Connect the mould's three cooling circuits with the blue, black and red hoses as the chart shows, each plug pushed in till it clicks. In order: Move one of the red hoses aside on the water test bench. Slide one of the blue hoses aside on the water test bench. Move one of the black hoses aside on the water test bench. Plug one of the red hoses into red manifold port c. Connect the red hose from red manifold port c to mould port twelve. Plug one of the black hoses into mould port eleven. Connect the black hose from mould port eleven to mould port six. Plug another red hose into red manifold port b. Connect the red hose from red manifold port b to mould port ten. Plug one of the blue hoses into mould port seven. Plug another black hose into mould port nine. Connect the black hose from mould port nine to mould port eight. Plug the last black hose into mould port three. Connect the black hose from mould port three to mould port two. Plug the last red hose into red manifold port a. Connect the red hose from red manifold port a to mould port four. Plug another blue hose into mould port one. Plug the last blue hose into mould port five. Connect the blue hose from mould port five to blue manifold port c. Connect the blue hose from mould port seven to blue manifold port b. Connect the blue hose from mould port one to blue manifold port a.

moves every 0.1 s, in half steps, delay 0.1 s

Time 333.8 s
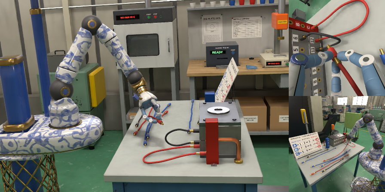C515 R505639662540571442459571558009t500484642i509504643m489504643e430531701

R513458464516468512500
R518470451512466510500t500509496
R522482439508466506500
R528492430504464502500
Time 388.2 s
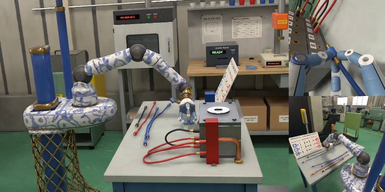C515 R544660704500552414499586552009t500483643i510503644m490503644e481573760

R486472494524470502500m522492485
R487472495524470502500
R487472495524470505500
R489472494522470507500
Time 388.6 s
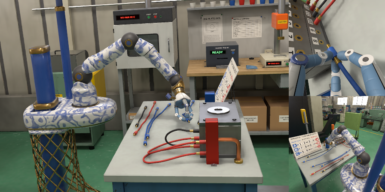C515 R542655704517565426484576563009t500483643i510504644m490503644e471556754

R488472492522470507500
R489472494522470509500i479492485m523493485
R488472492521470511500
R486476488517468509500
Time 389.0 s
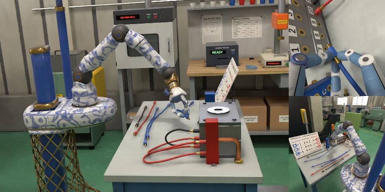C515 R540649703528577442464564568009t500483643i510504644m490503644e460546746

R484480485514466506500t500509496
R480488481511464506500i478492486
R478494476507462505500
R477498472506462503500
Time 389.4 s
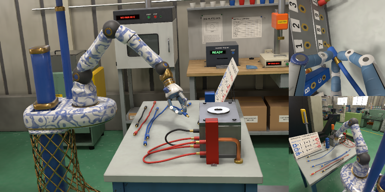C515 R536646700537583458444556561009t500483643i510504644m490503644e450542738

R476500473504462502500
R474502472500464497500
R476504473497466494500
R485508481496474490500m524493485
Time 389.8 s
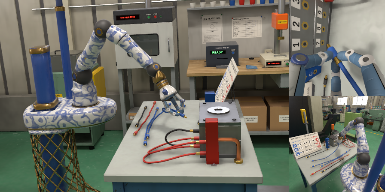C515 R531646694548582470430557543009t500483643i510504644m490503644e441541730

R492518491498482489500
R497516497496486487500i478492485e558494577
R500510494492488483500m524493484e567502582
R510510493488486475500e561520552
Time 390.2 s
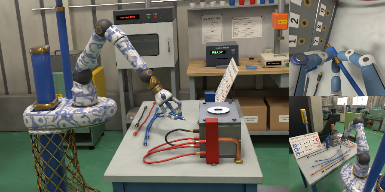C515 R530649693559576475430565531009t500484643i510504644m490504644e450540742

R512524492488482473500e556536517
R514530492489480470500
R514532495491480470500
R513532496493480471500
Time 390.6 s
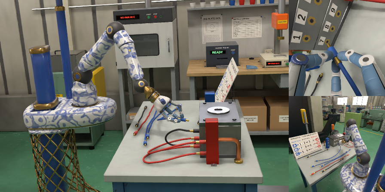C515 R533653691577560478442580516009t500484643i510504644m490504644e461549742

R513530496494482473500
R513528499495486477500m525494483
R511528498498490483500t500508496
R513528499499494490500
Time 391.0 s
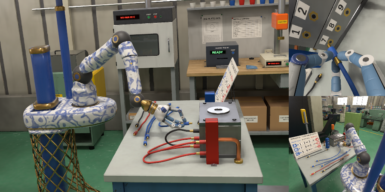C515 R537659691588545486456590506009t500484643i510504644m490504644e467561734

R513524499
R507512499
hold
hold
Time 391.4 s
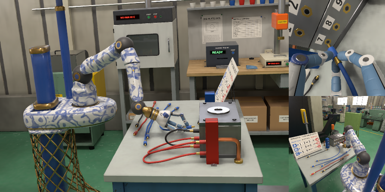C515 R539663690590542487458591506009t500484643i510504644m490504644e468564733

hold
R504500502500498503500
R508500500500496506500m525494483
R513502499502496509500
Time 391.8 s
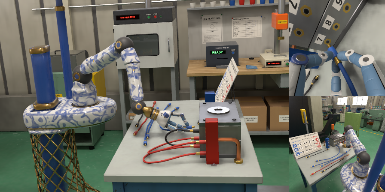C515 R540663690589544488457590505009t500484643i510504644m490504644e468564733

R514502501504496510500
R514502501501496510500t500507497
R513502499501496510500m526494483
R510500499501496507500i477492485
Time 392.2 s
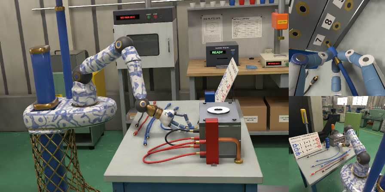C515 R543664690586550492450586505009t500483643i510504644m490504644e468564734

R507498499500498506500
R508498500
R511500500
R510500499
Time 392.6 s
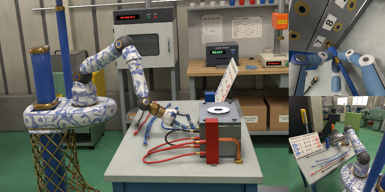C515 R545664690585552492448585505009t500483643i510504644m490504644e469564734

R511500498
R511500498
R510500499i478492485
R508500500m525494483
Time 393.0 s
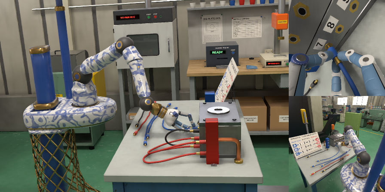C515 R546664690585552492448585505009t500484643i510505644m490504644e469564734

hold
hold
R507498499t500508496i475490482m527492480
R508496500i474489481m529492479
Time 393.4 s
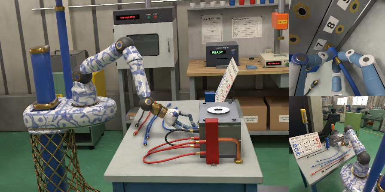C515 R547664690585552492448585505009t500484643i510505644m490505644e469564734

R510498502t500509496m529491479
R510502502m528492480
R508504500
R507502499
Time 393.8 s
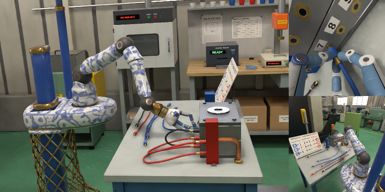C515 R548664690585552492448585505009t500484643i510505644m490505644e470565735

R509500498t500508496i474490481
R510500496
hold
R513500499
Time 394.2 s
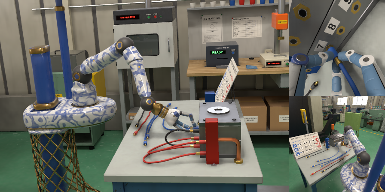C515 R548664690585552492448585505009t500485642i510505644m490505644e470565734

R516500499
R518500499
R523500498t500507498
R524500497t500511494i477487484m523486483
R527500497
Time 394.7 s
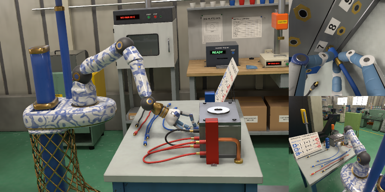C515 R548664690585553492447585505009t500486642i509507643m490506644e470565735

R530502497m524486483
Ri478486484
hold
hold
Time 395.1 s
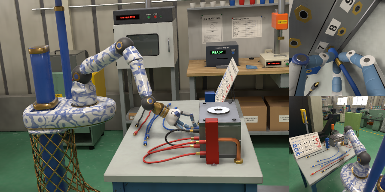C515 R549664690584553492447585505009t500487641i509507643m489506644e470565735

R533502497
R536502497
R536502497
hold
hold
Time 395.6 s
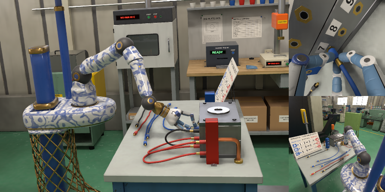C515 R549664689584553492447585505009t500487641i509507643m489507643e470565735

hold
R536502497
R537504496
R533504497
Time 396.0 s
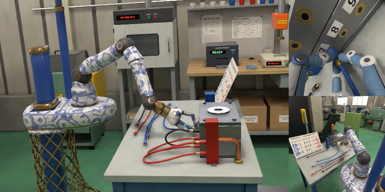C515 R550664689584553492447585505008t500487641i508507643m489506643e470566735

R533504497t500509496
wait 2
R526504498t500505498i489492494m513492493
R518504499t500500499i499500500m501500500
R516504499t500499500i500501500m500500501
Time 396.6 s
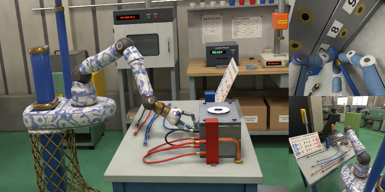C515 R550663689584553492447585505009t500487641i509507643m489506644e470565735

Ri500499500m501500500
Ri499499500m501499500
R514502501
R506484503
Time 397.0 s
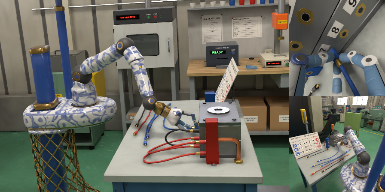C515 R550663689585553492447585505012t500486641i509509642m487509644e470566735

R496462504t500497500i503500501m499499499
R485438514504506504500t500487503i515504502m489503500
R475428526507514510500t500485504i518505502m485506501
R476432533510526520500t500487504i515506502m487507502
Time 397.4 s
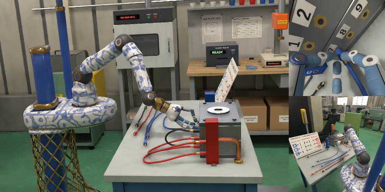C515 R548654691583555491446584508024t500479642i516511644m482510644e465554740

R482444530514536528500t500493503i507503502
R488458522512532525500i502501501m498502501
R491474514506522516500t500498501
R494482508505516512500e473480497
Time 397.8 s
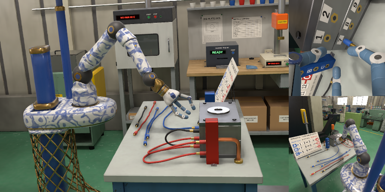C515 R544644697570568479437573527047t500469646i527516647m473515646e457543748

R494484511505516512500e471484486
R495488510504516510500e465486467
R497486511502516509500e449492433
R494468514508526512500e441494427
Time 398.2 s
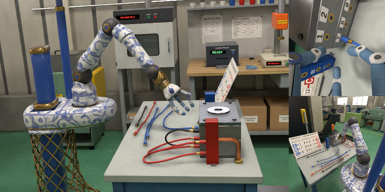C515 R543641699562574473436567537047t500468646i527516647m473516646e449540740

R488452522518538516500e455494457
R488458541526544520500e482496487
R495470548530544518500
R502482552529546517500
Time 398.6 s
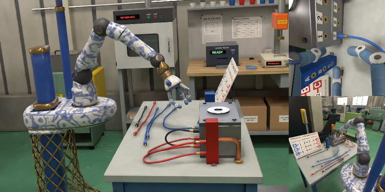C515 R540632704544584469444553564047t500468646i527516647m473516646e443539735

R507494558528548518500
R513500564525548518500
R514500563522550518500
R513500559518548516500
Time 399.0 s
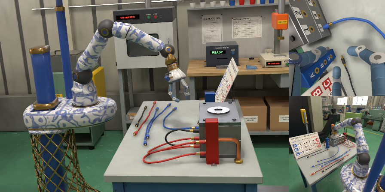C515 R541631716522594475467531589047t500468646i527516647m473516646e452543739

R512502554515544516500
R511502550511538515500
R509502546507530513500
R507500540504518507500
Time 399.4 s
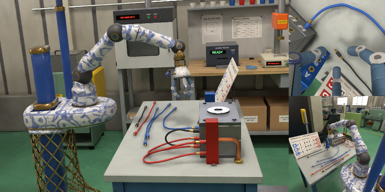C515 R542631728504598481494520598047t500468646i527516647m473516646e462550743

R506500533
R503500521
R502500509500500500500
R500500500
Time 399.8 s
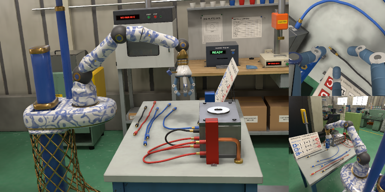C515 R543631734501598482498518598047t500468646i527516647m473516646e464550745

hold
hold
B501505500
B501512500
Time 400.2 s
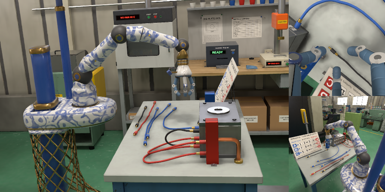C515 R543631734501598482498518598047t500468646i527516647m473516646e464550746

B501515500
B501510500
hold
hold
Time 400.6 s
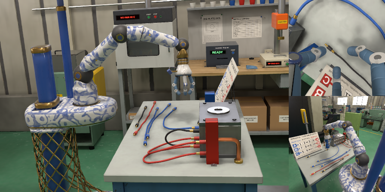C515 R544631739501598481498519598047t500468646i527516647m473516646e464550750

hold
hold
hold
R500500500
